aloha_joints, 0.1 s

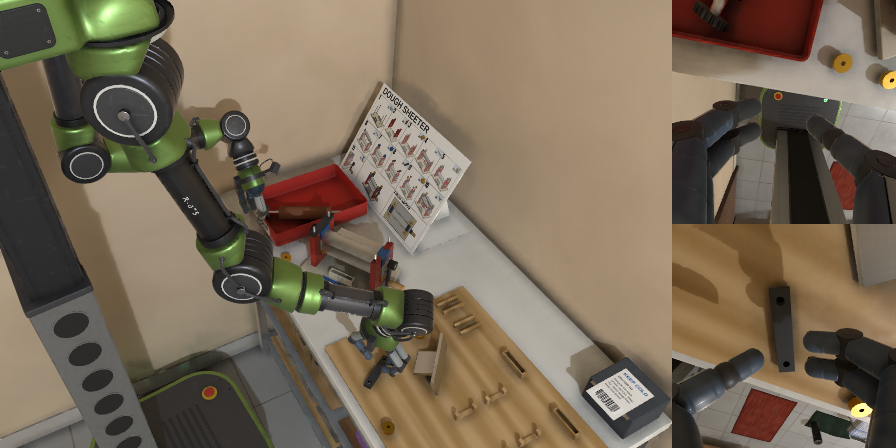R joints 31 11 61 21 -106 33, 412 -379 46, 0 0 -100, 43 -90 0, 29, tips 0 -24 129, 12 22 130, -12 23 131. L joints -6 -12 102 40 -86 94, 378 121 133, 0 0 -100, 0 -100 0, 37, tips 0 28 146, 12 -27 147, -12 -26 147. Torso joints 830. Base. Camera -94 -996 1223, 39 61 -69, 84 -55 0
[-0.099, -0.215, 1.777, 0.694, -1.502, 1.641, 0.30, 0.000, 0.028, 0.146, 0.012, -0.027, 0.147, -0.012, -0.026, 0.147, 0.549, 0.196, 1.060, 0.373, -1.846, 0.575, 0.23, 0.000, -0.024, 0.129, 0.012, 0.022, 0.130, -0.012, 0.023, 0.131, 0.830, 0.000, 0.000, 0.000]

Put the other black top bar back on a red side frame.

[-0.099, -0.215, 1.776, 0.694, -1.502, 1.641, 0.30, 0.000, 0.028, 0.146, 0.012, -0.027, 0.146, -0.012, -0.026, 0.147, 0.548, 0.200, 1.043, 0.371, -1.834, 0.571, 0.23, 0.000, -0.024, 0.129, 0.012, 0.022, 0.130, -0.012, 0.022, 0.130, 0.830, 0.000, 0.000, 0.000]
